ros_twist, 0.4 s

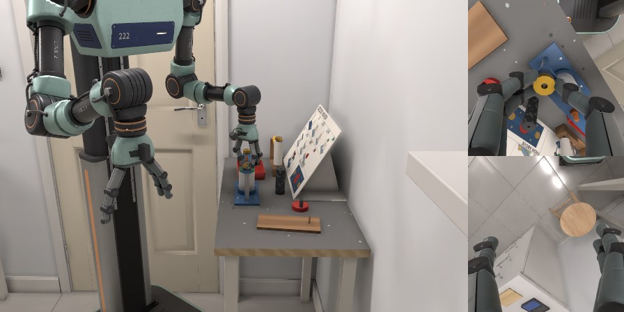R 492 -347 293, 0 0 -100, 0 100 0, 126, tips 0 -75 146, 12 74 147, -12 74 147. L 304 260 153, 0 0 -100, -100 7 0, 19, tips 0 18 145, 12 -18 146, -12 -19 147. Base. Camera 1135 -818 672, -60 73 -34, 77 64 0

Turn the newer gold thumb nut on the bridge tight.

right_twist: {linear: {x: 0.000, y: 0.000, z: 0.000}, angular: {x: 0.00, y: 0.00, z: 0.00}}
right_gripper: {position: 0.126}
right_thumb: {thumb_x: 0.000, thumb_y: 0.000, thumb_z: 0.000}
right_index: {index_x: 0.000, index_y: 0.000, index_z: 0.000}
right_middle: {middle_x: 0.000, middle_y: 0.000, middle_z: 0.000}
left_twist: {linear: {x: 0.002, y: 0.004, z: 0.000}, angular: {x: 0.00, y: 0.00, z: -2.09}}
left_gripper: {position: 0.004}
left_thumb: {thumb_x: 0.000, thumb_y: 0.000, thumb_z: 0.000}
left_index: {index_x: 0.000, index_y: 0.000, index_z: 0.000}
left_middle: {middle_x: 0.000, middle_y: 0.000, middle_z: 0.000}
cmd_vel: {linear: {x: 0.000, y: 0.000}, angular: {z: 0.000}}
